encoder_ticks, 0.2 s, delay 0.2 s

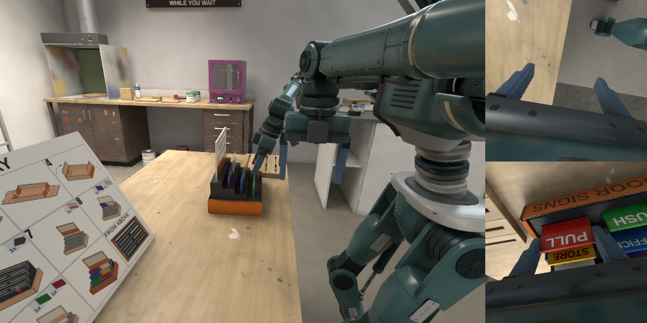R joints 83 34 -101 109 -121 73 78, 472 -98 89, 34 2 -94, -7 100 0, 79. L joints 106 60 -102 130 -83 87 -22, 341 217 206, -1 0 -100, -100 2 1, 94. Torso joints 453. Base. Camera 416 673 399, 12 -93 -36, -99 -14 2
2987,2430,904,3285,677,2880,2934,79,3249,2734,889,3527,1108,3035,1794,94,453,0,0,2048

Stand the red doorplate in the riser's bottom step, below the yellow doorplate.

2976,2427,898,3277,665,2871,2935,69,3249,2734,889,3526,1108,3035,1794,94,453,0,0,2048
